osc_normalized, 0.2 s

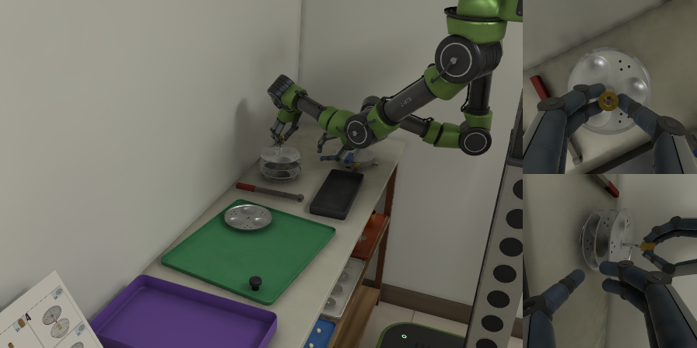R 542 -139 121, 87 19 -46, 43 17 89, 19, tips 0 -39 146, 12 -3 139, -12 -3 139. L 673 -108 150, 29 -15 -95, -50 -87 -2, 12, tips 0 15 145, 12 -14 147, -12 -13 146. Base. Camera 0 1682 964, 35 -82 -45, -92 -39 2

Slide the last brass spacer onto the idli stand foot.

[0.000, 0.000, 0.000, 0.000, 0.000, 0.000, 0.70, 0.000, 0.000, 0.000, 0.000, 0.000, 0.000, 0.000, 0.000, 0.000, 0.000, 0.000, -0.010, 0.000, 0.000, 0.000, 1.00, 0.000, 0.000, 0.000, 0.000, 0.000, 0.000, 0.000, 0.000, 0.000, 0.000, 0.000, 0.000]
